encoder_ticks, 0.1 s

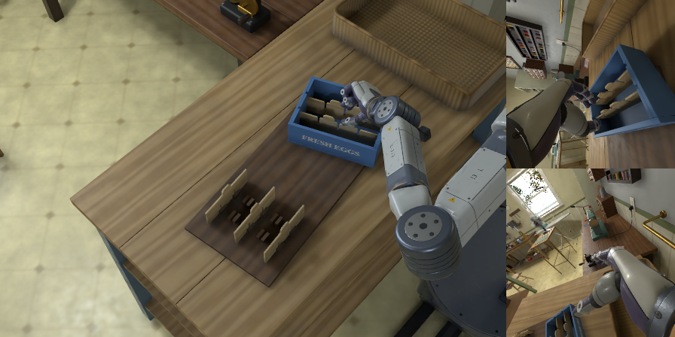R joints 65 39 -46 135 -141 82 -56, 508 -35 379, 33 82 -46, 92 -40 -4, 96, tips 15 -12 123, 21 106 124, 4 106 125, -13 107 122, -28 104 102. L joints -29 84 8 139 30 -35 5, 446 294 135, 54 25 -81, -54 83 -11, 30, tips 15 -24 124, 24 -70 125, 6 -70 125, -10 -41 64, -21 -39 59. Torso joints 689. Base. Camera -73 1066 1281, 42 -37 -83, -71 -70 -5
2786,2490,1525,3584,448,2984,1406,96,15,-12,123,21,106,124,4,106,125,-13,107,122,-28,104,102,1712,3008,2140,3627,2392,1648,2108,30,15,-24,124,24,-70,125,6,-70,125,-10,-41,64,-21,-39,59,689,0,0,2048

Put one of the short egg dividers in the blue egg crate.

2786,2490,1525,3585,448,2985,1406,96,15,-12,123,21,106,124,4,106,125,-13,107,122,-28,104,102,1645,2951,2229,3630,2421,1613,2058,30,15,-23,125,24,-69,125,6,-70,125,-10,-41,65,-21,-39,59,689,0,0,2048
